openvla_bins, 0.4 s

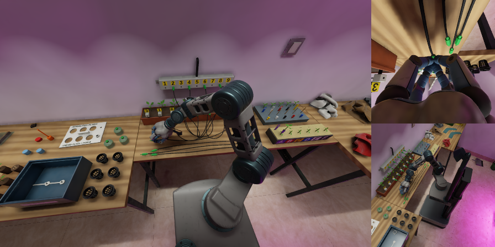R -192 89 761, -63 50 59, -55 25 -80, 0, tips 0 -11 160, 16 0 160, 0 8 157, -9 0 158. Base. Head -8 50. Camera 724, 0 -64 -77

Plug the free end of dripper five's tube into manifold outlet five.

164 89 103 128 162 166 0 128 128 128 128 128 128 128 128 128 128 128 128 128 128 128 128 128
